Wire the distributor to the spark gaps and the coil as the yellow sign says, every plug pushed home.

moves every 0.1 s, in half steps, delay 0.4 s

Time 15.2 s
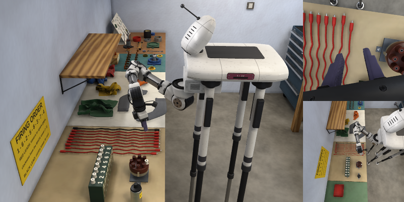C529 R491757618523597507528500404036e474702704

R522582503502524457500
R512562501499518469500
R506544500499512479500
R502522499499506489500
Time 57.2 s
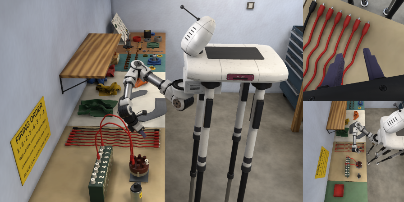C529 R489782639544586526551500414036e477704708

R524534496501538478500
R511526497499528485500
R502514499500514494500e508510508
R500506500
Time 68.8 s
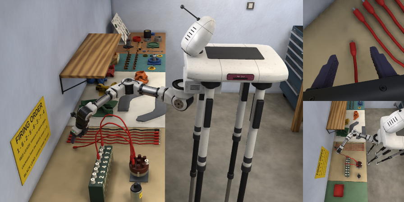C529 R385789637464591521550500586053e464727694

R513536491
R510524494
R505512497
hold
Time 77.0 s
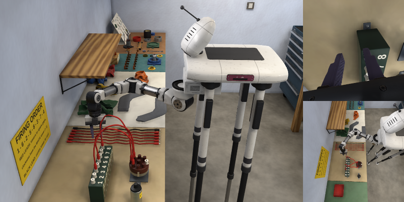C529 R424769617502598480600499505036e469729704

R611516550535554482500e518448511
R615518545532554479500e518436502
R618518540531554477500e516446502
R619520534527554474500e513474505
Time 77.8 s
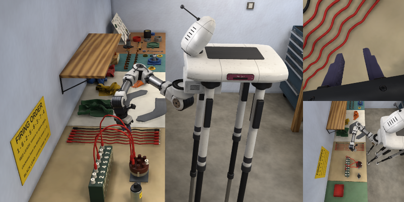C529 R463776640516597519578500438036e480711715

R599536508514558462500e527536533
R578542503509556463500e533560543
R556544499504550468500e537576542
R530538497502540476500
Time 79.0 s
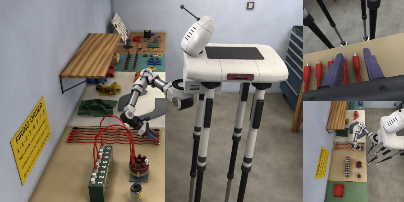C529 R508793647576565496495500400036e493727730

R502546499
R502544499
R502534500500498500500
R500522500
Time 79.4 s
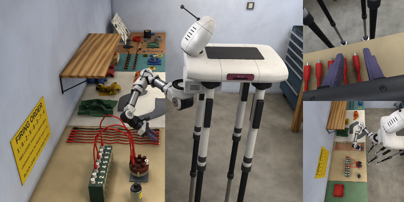C529 R508794647576565496495500400036e493727730

R498512500
hold
hold
R500502500500500500480
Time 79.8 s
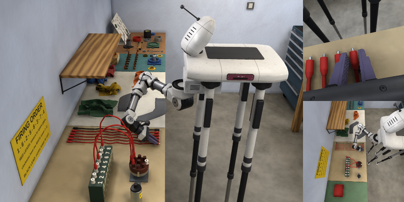C529 R508802647576565497496500400020e492733729

hold
hold
hold
hold
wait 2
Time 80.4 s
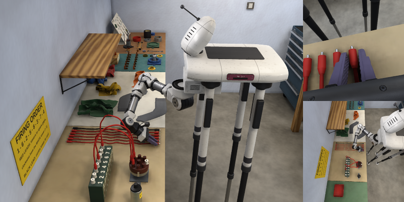C529 R508804647577564497497500400020e491734728

hold
R494482500500500502500
R486460497500500506500
R478440482501498515500e491448494
R472434464501494523500
R469432441503492530500
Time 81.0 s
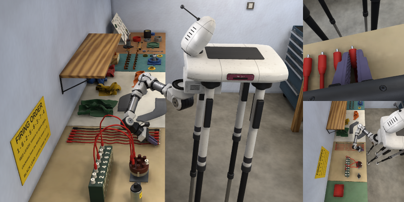C529 R508804647577564498497500400012e491734728

R472436423504490534500
R475438411503490536500
R477440410502492535500e444432418
R479442410501496537500e455424417
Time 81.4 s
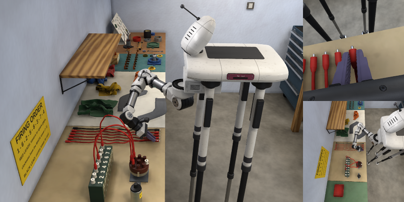C529 R505795645572569498498500400012e489725727

R485444412501500539500e465426417
R493448414500500543500e463452417
R501456414497500545500e460476414
R503466412494500548500e460484404
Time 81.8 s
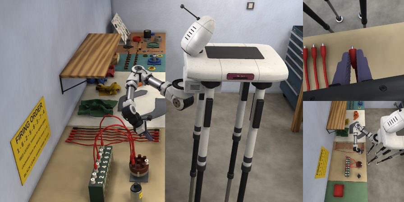C529 R498781628551586505505503400012e477713713

R503474412494500550500e459490391
R495480410494498550500e462498379
R486484408494496550500e466506372
R476490407494494550500e477498375
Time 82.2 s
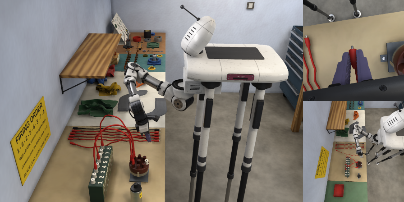C529 R496772612528596506504505400012e469702695

R467492409494494550500e494480381
R458496413493492552500e500488391
R454504419493492552500e507494399
R455516433494494548500
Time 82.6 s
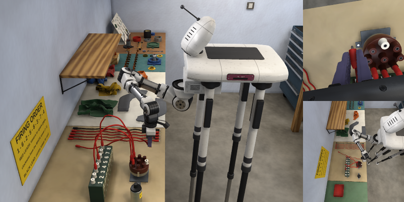C529 R496766594494600502504502400012e462701672

R461522451496494542500
R472524472497496530500
R483522487497496520500
R491514496500498510500
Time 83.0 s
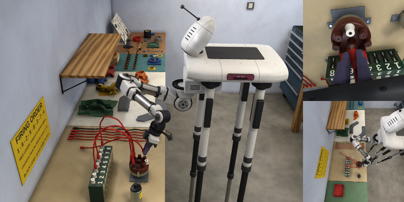C529 R489765576460592497509500400012e461700649

R496506499
hold
hold
hold
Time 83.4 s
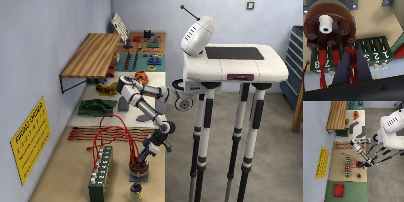C529 R482769567438578492512499401012e464698638

hold
hold
hold
hold
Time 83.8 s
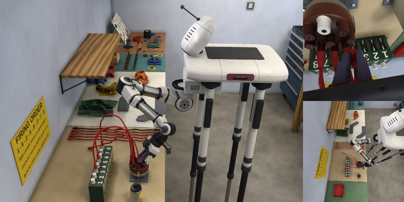C529 R482770567436577492513500401012e464698637

hold
R500506500500500502500
R498510501501500502500
R498512501501500502500
R500510500
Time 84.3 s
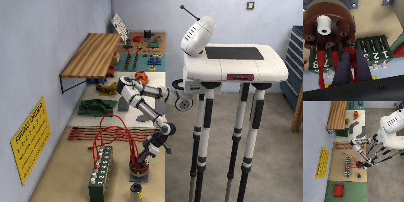C529 R482770567436577492513500401012e464698638

R502510500
R500512500
R498514500
R498520500501500496500
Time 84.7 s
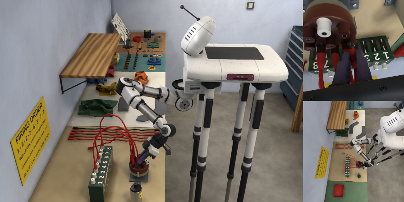C529 R481772567435576492513500401012e464699637

R498526500501500494500
R498532501502500492500e495512503
R498538501
R498542501
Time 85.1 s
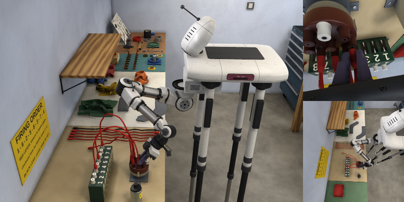C529 R482773567435576492513500401012e463700636

R498542500502500490500
hold
hold
hold
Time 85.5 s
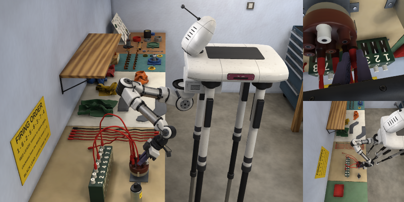C529 R482775567435575492512500401012e463700635

R498520501501498494500
R498508501500498498510
R498504501500500498508
hold
hold
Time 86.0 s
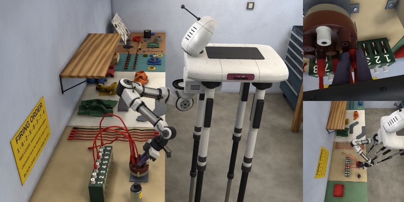C529 R482775567435575492512500401012e463701635

hold
hold
R504498501
R520488503
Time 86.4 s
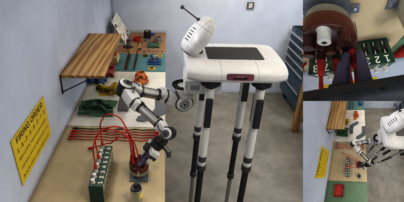C529 R482775567435575492512500401018e463701635

R540476506500496498500e509484488
R548472514503484486500e501482521
R543474527509472473513
R524480551514464458500
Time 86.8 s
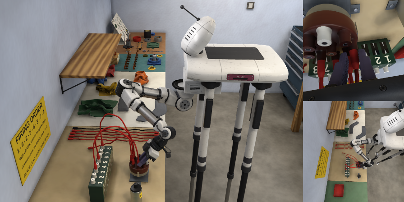C529 R482776567435576492512500401020e463701635

R509482570520460451535
R492486582524456452500
R480490588525452457525
R463494590523448466500
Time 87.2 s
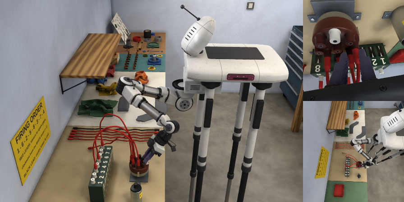C529 R490771570443581488522501402020e463699640

R451498589521444474500
R438502585519442482500e524546611
R431506580515440487500e530538596
R423510578513440491500e533534584
